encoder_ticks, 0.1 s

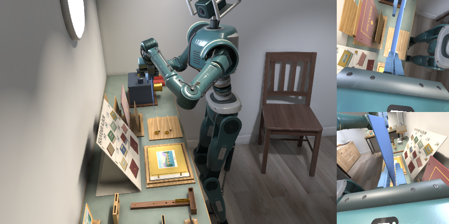R joints 23 38 -32 117 -72 54 -57, 377 -19 273, 0 99 -17, 100 1 1, 14. L joints 67 54 -42 121 106 -94 -23, 371 149 356, 0 -50 -87, -100 0 0, 1. Torso joints 495. Base. Camera 402 1633 909, -6 -89 -45, -99 9 -5
2308,2485,1680,3376,1233,2666,1401,14,2811,2657,1565,3422,3257,976,1783,1,495,0,0,2048

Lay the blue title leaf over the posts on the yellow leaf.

2307,2486,1681,3376,1234,2667,1400,0,2810,2657,1565,3422,3258,976,1783,0,495,0,0,2048
